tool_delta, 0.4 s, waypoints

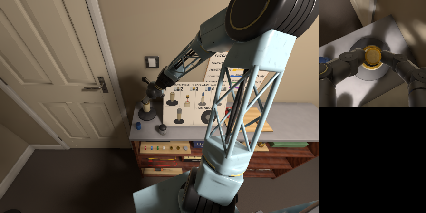R -90 622 677, -47 83 31, 50 -4 87, 18, tips 0 -22 175, 30 97 176, 0 20 177, -30 94 176. Camera 1623, 0 72 70, 100 0 0

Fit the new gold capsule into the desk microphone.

R493499510500500500485t500526488i500500500m500461479r500500499
